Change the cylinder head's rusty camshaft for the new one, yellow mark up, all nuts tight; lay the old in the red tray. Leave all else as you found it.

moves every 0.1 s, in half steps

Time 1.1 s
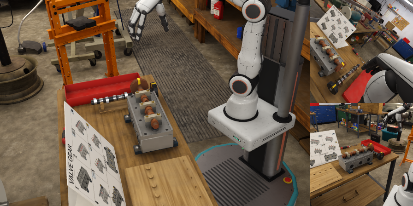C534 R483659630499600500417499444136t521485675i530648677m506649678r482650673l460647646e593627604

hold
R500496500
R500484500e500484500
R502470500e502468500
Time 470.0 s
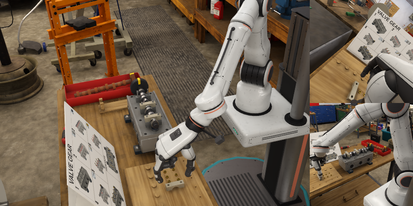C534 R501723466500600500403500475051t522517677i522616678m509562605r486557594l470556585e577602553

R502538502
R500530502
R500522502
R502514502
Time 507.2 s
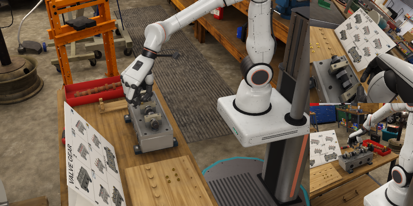C534 R471701549499600500434500425002t524549655i525584657m509562606r486557594l470555584e584597579

R500500498498426498500
R498500498498418498500
R498500498498412498500
R500502498500408496500
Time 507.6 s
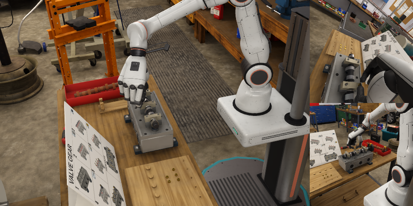C534 R470701548498600500489500401002t524549655i525584657m509562606r486557594l470555584e566601579

R502502498500404496500
R502500498500426496500
R500500498500466494500
hold
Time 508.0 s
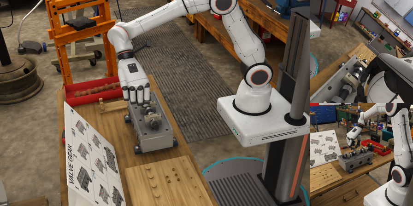C534 R470702548498600499539500408002t524549655i525584657m509562606r486557594l470555584e552607578

hold
hold
R502498500500502500500t500505500i501495500
R502498502500506500500
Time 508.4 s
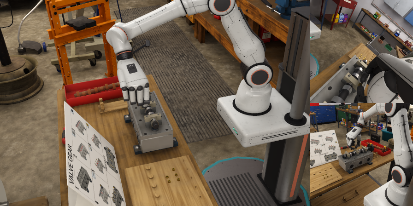C534 R470702547500600500539500408001t524550655i525583657m509562606r486557594l470555584e551607578

R502498502500512500500i501495500
R502498502500520500500t500499500i500495500
R504498502500532500500t500500499i500499499
R504498502500544502500t500503498i500497498m500500497r500500498l500501498
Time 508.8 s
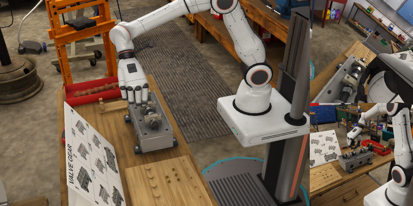C534 R470702548501600500524500403000t524552655i526578657m509562606r486557594l470555584e555605579

R502498504500564502500m500500496r500500496l500501497
R502498504500582502500i500497499m500499495l501501497
R502498504500588502500t501504499m500500496r500501496l501501497
R504498504500586504500i501496499m500500496r500501497
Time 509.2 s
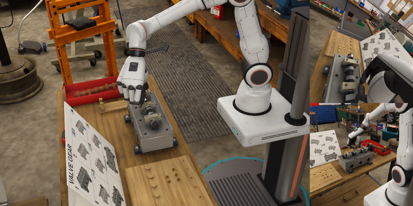C534 R470702548502600500468501405000t524553654i526578656m509562601r486557590l470556581e570600579

R504498504500580504500t501505498i501496498m500501496r500501497l500501497
R504498502500570504500t501506498i501495498r500501497
R504498500502560504500t501506497i501494497m500500497r500501497l500500498
R504498500502552504500t501507497i501493497m500500497r499501497l500500498
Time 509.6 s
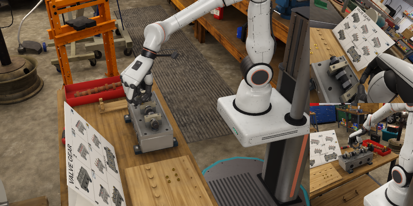C534 R470702549501600499423501436000t524554655i526578657m509563596r486559586l470557578e586597579

R504498500502546504500t501508496i501492496r499501497
R504500500502542502500m500501498l500501498
R504500500502538502500t502509496i502491495m500501498r500501498l501501498
R504500500502534502500
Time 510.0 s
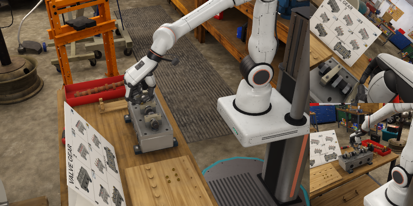C534 R471702549500600499407500464000t524554655i526578657m510563593r486559583l469558575e593597579

R504500500500532500500t502510496i502490495m500500497r500501498l501501498
R502500500500534500500
R502500498502534500500t502510495m500500497r500501497l500501498
R502500498502536500500
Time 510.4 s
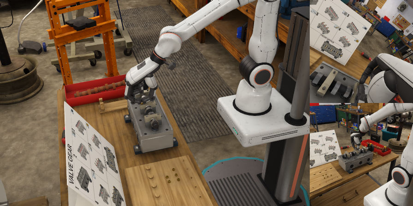C534 R471702549500600499401500490000t524554655i526578657m510563590r486560581l469559573e596597579

R502500500502536500500
R502500500502542500500
R502500498502548500500
R504500498502554500500
